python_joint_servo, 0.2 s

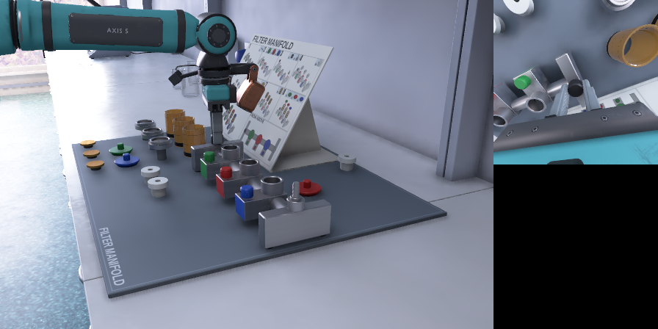R joints 2 22 72 0 85 8, 881 -33 84, 0 0 -100, 19 98 0, 26. Base. Camera 571 -1005 391, 34 87 -35, 93 -37 -2
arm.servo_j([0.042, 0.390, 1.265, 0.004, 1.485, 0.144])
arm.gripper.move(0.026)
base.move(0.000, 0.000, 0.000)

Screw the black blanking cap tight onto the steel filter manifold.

arm.servo_j([0.041, 0.392, 1.260, -0.003, 1.489, 0.813])
arm.gripper.move(0.000)
